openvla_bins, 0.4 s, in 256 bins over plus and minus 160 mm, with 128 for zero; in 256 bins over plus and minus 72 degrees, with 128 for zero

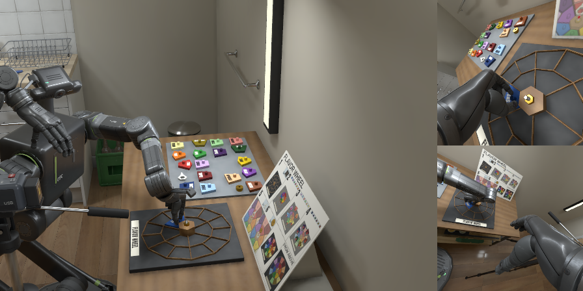R -475 6 1408, 1 90 44, 96 12 -25, 96, tips 15 -12 123, 21 106 124, 4 106 125, -13 107 122, -28 104 102. L -137 251 1695, 1 90 43, -31 41 -86, 8, tips 15 -30 124, 15 -61 125, 7 -45 63, -10 -41 57, -22 -41 51. Base. Camera 997, -1 -90 -43

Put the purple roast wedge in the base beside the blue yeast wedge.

128 128 128 128 128 128 255 128 128 128 128 128 128 128 128 128 128 128 128 128 128 128 142 89 133 128 130 129 43 128 132 128 128 123 128 128 129 134 128 129 132 128 129 133 128 128 128
